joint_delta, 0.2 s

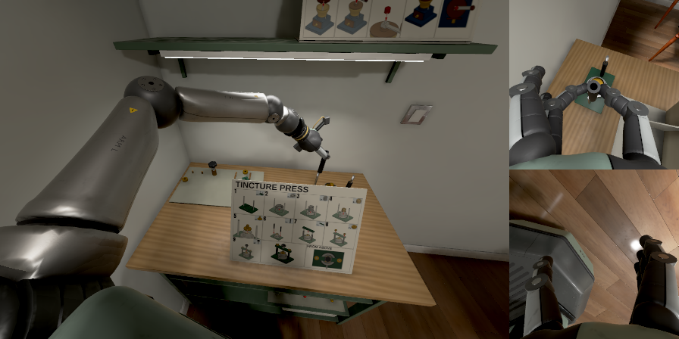R joints -22 18 -29 43 5 -15 148, 67 -351 375, 9 -12 -99, -43 -90 7, 126, tips 0 -75 145, 23 74 147, 0 74 147, -23 74 147. L joints 109 23 -117 80 -23 15 -166, 731 -38 1117, 40 -64 -66, -85 -52 -1, 12, tips 0 15 144, 23 -78 145, 0 -15 146, -23 -77 146. Torso joints 764. Base. Head 20 41. Camera 133 29 1499, 71 26 -65, 35 -94 0

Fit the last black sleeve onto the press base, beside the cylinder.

Rt500500500i500500500m500500500r500500500 L496495499487502506496488t500488495i500500500m500519492r500500500 B500500500
